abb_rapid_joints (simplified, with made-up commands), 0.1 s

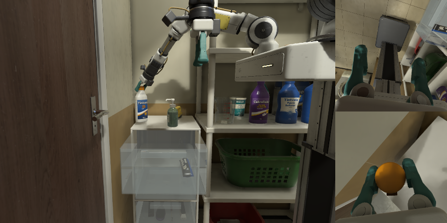R joints 16 62 -23 74 68 10 -48, 597 -513 428, 54 -39 -75, -59 -81 0, 36. L joints -18 3 -2 134 0 43 16, 341 95 525, 0 0 -100, 0 -100 0, 72. Torso joints 873. Camera 418 594 471, 2 -99 -16, -100 -2 0
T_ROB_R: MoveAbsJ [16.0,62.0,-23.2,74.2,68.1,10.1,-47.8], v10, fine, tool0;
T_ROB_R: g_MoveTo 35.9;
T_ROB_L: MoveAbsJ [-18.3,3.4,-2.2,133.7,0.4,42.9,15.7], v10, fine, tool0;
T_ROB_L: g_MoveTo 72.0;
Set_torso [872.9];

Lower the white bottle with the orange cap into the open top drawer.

T_ROB_R: MoveAbsJ [15.1,59.3,-23.8,76.6,67.6,10.4,-47.5], v150, fine, tool0;
T_ROB_R: g_MoveTo 0.0;
T_ROB_L: MoveAbsJ [-18.3,3.3,-2.2,133.8,0.5,42.8,15.6], v10, fine, tool0;
